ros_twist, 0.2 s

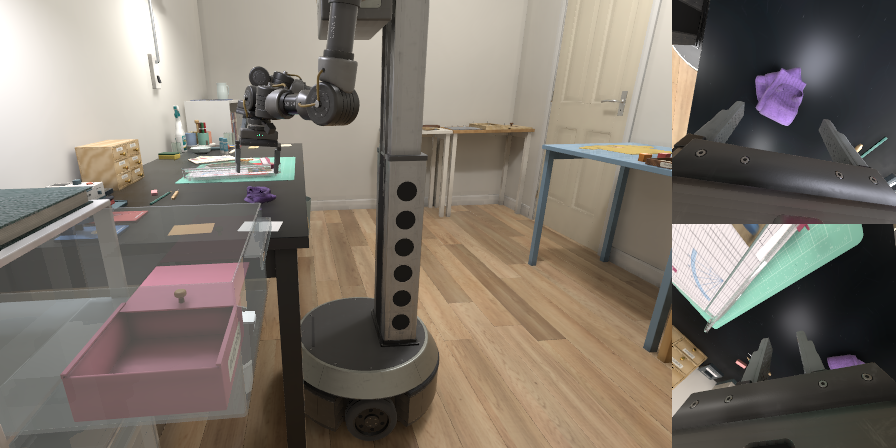R 389 -224 934, 24 0 -97, -94 26 -24, 36. L 335 16 860, 10 0 -99, 95 28 10, 105. Base. Camera 165 1217 1074, -6 -95 -32, -100 6 -1

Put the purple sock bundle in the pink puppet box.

right_twist: {linear: {x: 0.000, y: 0.000, z: 0.000}, angular: {x: 0.00, y: 0.00, z: 0.00}}
right_gripper: {position: 0.036}
left_twist: {linear: {x: 0.000, y: 0.000, z: 0.000}, angular: {x: 0.00, y: 0.00, z: 0.00}}
left_gripper: {position: 0.105}
cmd_vel: {linear: {x: 0.000, y: 0.000}, angular: {z: 0.00}}
